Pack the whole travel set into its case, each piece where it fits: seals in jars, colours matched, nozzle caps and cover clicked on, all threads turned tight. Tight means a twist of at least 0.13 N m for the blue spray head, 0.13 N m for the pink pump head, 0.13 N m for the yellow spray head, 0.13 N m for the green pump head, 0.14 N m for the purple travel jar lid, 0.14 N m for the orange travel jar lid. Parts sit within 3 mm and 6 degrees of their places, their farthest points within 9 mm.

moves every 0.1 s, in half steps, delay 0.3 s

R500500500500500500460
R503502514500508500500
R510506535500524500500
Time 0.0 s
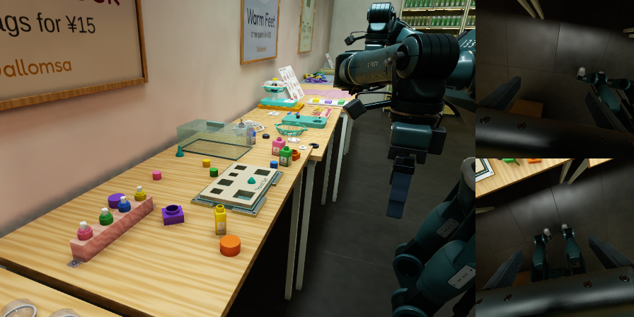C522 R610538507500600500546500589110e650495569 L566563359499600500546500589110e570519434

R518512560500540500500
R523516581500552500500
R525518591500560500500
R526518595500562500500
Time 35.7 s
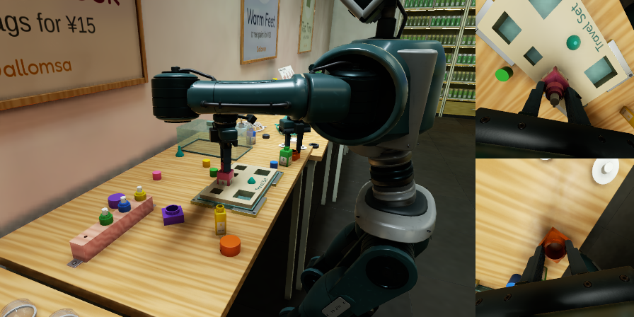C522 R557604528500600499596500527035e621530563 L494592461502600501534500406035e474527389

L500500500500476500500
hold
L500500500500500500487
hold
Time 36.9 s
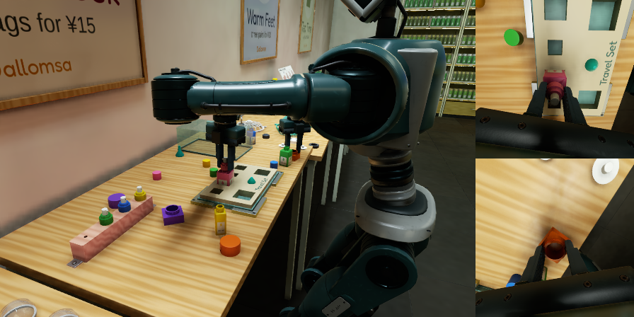C522 R557604528500600499596500527035e620530563 L494592461501600501578499437027e474527388

L500504500500610500500
L501504502500610500500
L501504502500610500500
L501504502502610499500
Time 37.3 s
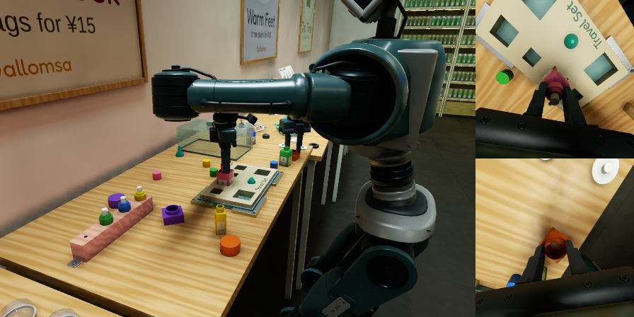C522 R557604528500600499596500527035e620530563 L494592461502600501508500400027e474526389

L501504502502610499500
L501504502502610499500e498494501
L501504502502610499500
L501504502502610499500
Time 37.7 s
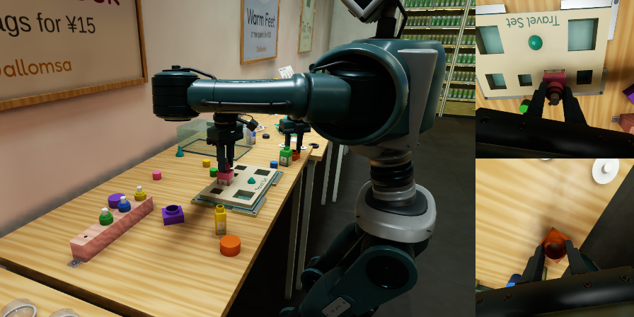C522 R557604528500600499596500527035e620530563 L494592461501600500431501427027e474526389

L500504500500610500500
L500504500500610500500
L501504502500610500500
L501504502501612497500
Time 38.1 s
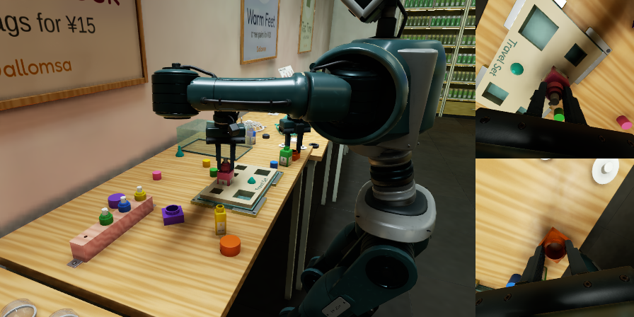C522 R557605528500600499596500527035e620530563 L494592461501600501400501502027e474525389

L502504499501610497500
L502504499500610500500
L502504499500612500500e501494502
L500504500499610498500
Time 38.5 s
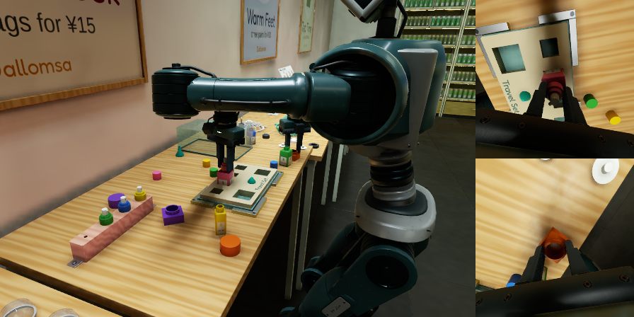C522 R557604528500600499596500527035e620530563 L494592461501600501435500576027e474525389

L500504500499610498500
L502504499500610500500
L502504499500610500500
L502504499500610500500
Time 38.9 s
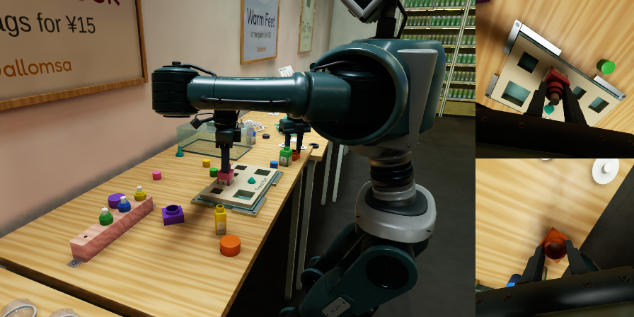C522 R557605528500600499596500527035e620530563 L494592461501600501513499599027e474524389

L502504499499610498500
L500504500499610498500
L500504500500602500500e500496500
L502504499500562500500
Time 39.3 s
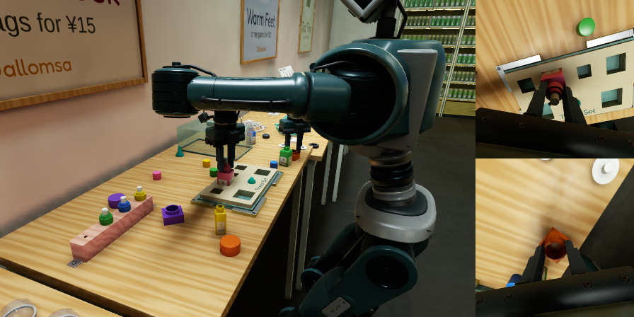C522 R557605528500600499596500527035e621530563 L494592461501600501582499557027e474525389

L499504498500522500500
hold
hold
L500502500500500500510
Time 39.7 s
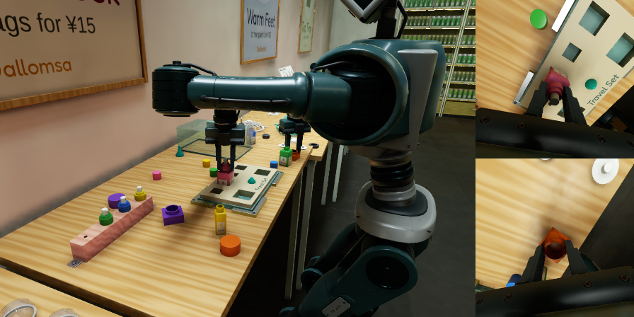C522 R557605528500600499596500527035e621530563 L494592461501600501600499492027e474524389

L500500500500492500508
L500500500500452500500
L500500500500412500500
L500500500500394500500e500498500
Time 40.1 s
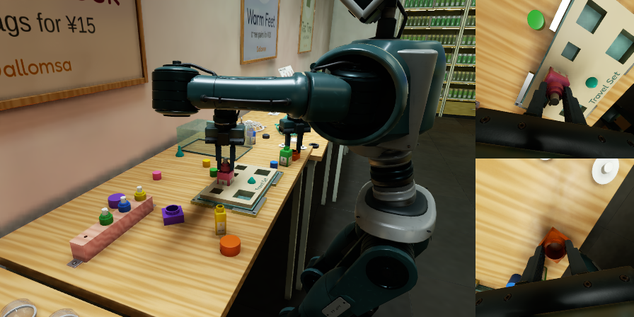C522 R557605528500600499596500527035e621530563 L494592461501600501599499490028e474524389

L500500500500390500500
L500500500500390500500
L500500500499390498500
L500500500500390500500e500498500
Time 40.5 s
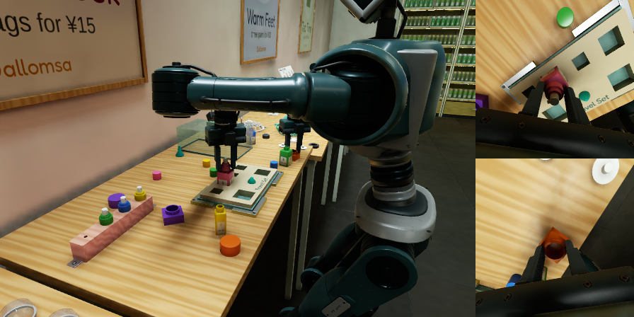C522 R557604528500600499596500527035e621530563 L494592461501600501590498544035e474524389

L500500500500388500500
L500500500500392500500
L499500498500392500500
L500500500500388500500e501498502
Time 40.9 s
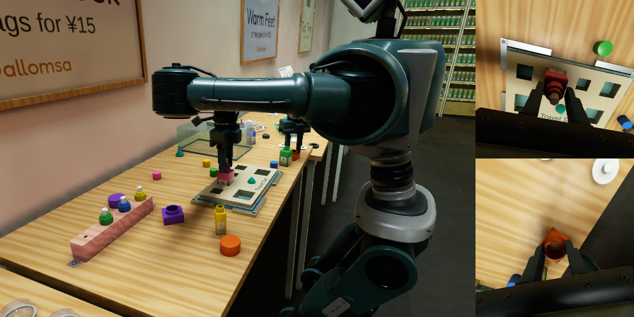C522 R557604528500600499596500527035e621530563 L494592461502600501527499596035e474525389

L500500500500390500500
L500500500500390500500
L500500500500390500500
L500500500500390500500e499500503
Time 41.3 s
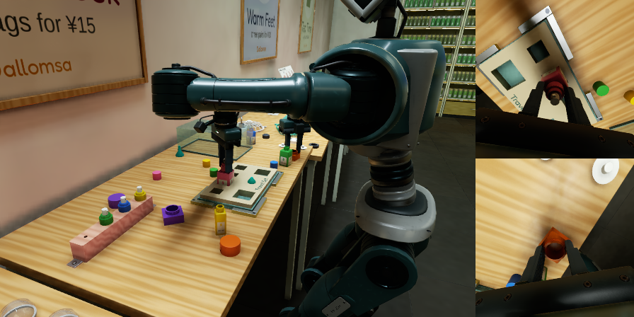C522 R557604528500600499596500527035e620530563 L494592461502600501447500585035e474525389

L500500500500390500500
L500500500500392500500
L500500500500390500500e499500503
L500500500500388500500
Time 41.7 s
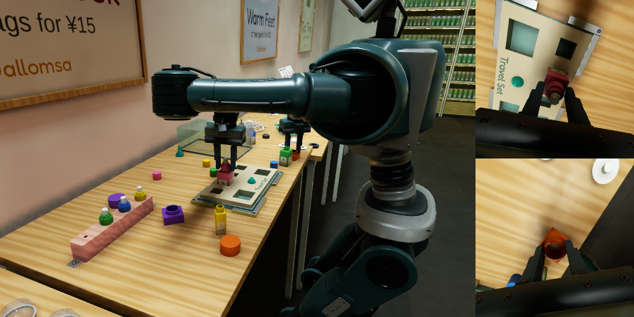C522 R557604528500600499596500527035e620530563 L494592461502600501401501517035e474525389

L500500500500390500500
L500500500499392498500
L500500500499392498500e499496503
L500500500498390501500
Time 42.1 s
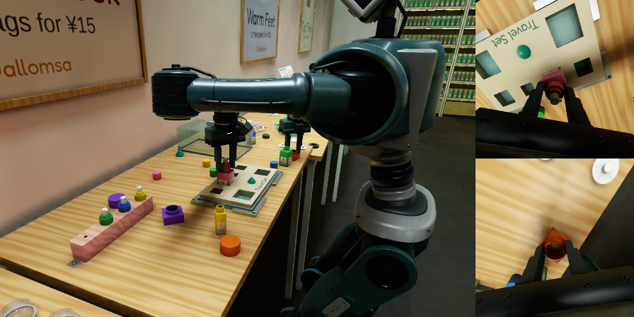C522 R557605528500600499596500527035e620530563 L494592461501600501421502438035e474526389

L500500500498390501500
L500500500500390500500
L500500500500390500500
L502500499500390500500
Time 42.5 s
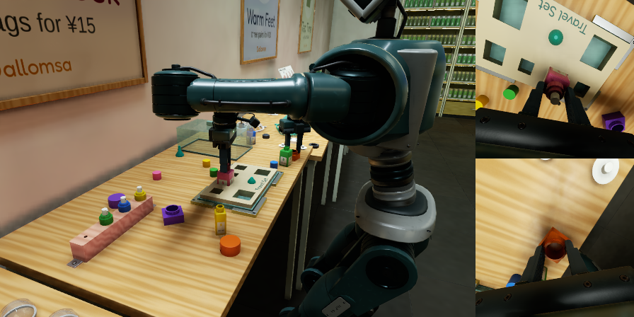C522 R557605528500600499596500527035e621530563 L494592461502600501493501400035e474526389

L500500500500398500500e500498500
L500500500500438500500
L501500502500478500500
hold
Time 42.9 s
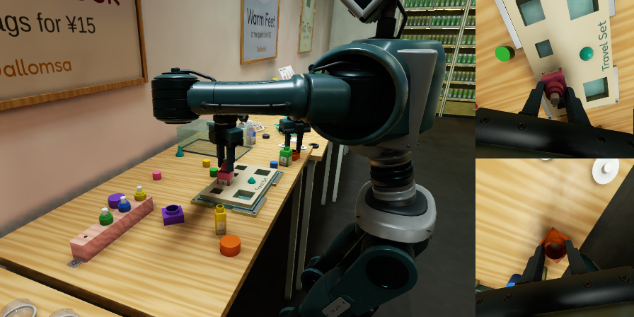C522 R557605528500600499596500527035e621530563 L494592461502600501569499428035e474527389

L500500500500500500487
hold
hold
hold
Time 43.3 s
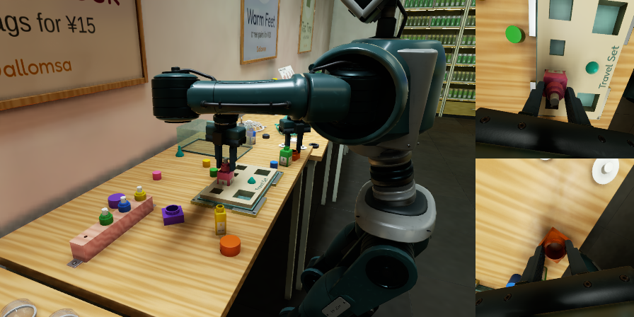C522 R557605528500600499596500527035e620530563 L494592461502600501587499450035e474527389

L500500500500508500500
L500502500500546500494
L500504500500588500500
L500504500500608500500
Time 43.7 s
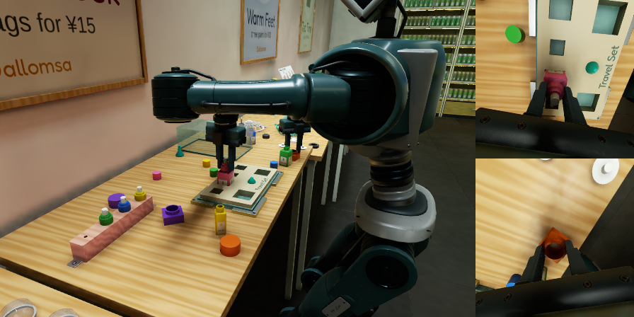C522 R557605528500600499596500527035e620530563 L494592461502600501587499450027e474527389

L500504500500610500500
L500504500500610500500
L500504500500610500500
L500504500502610499500e499490498
